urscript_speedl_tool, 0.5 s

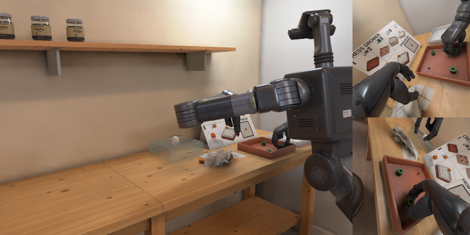R 552 430 1415, 0 100 0, -99 0 13, 19, tips 15 28 125, 24 63 126, 6 62 125, -10 42 56, -22 42 51. L 301 327 1343, 17 98 7, -16 10 -98, 35, tips 15 -21 125, 24 -72 126, 7 -72 125, -10 -41 66, -22 -39 59. Base. Camera 1156, 0 18 98, 100 2 0

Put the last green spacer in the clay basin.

speedl(in_tool([-0.127, -0.061, -0.100, -0.08, 0.01, 0.32]), a=5) # right
rq_move(129) # right
set_thumb([-0.001, -0.032, 0.001]) # right
set_index([0.000, 0.035, 0.000]) # right
set_middle([0.000, 0.034, 0.000]) # right
set_ring([0.001, -0.004, 0.011]) # right
set_little([0.001, -0.003, 0.009]) # right
speedl(in_tool([0.000, 0.000, 0.000, 0.00, 0.00, 0.00]), a=5) # left
rq_move(162) # left
set_thumb([0.000, 0.000, 0.000]) # left
set_index([0.000, 0.000, 0.000]) # left
set_middle([0.000, 0.000, 0.000]) # left
set_ring([0.000, 0.000, 0.000]) # left
set_little([0.000, 0.000, 0.000]) # left
set_base([0.000, 0.000, 0.000])
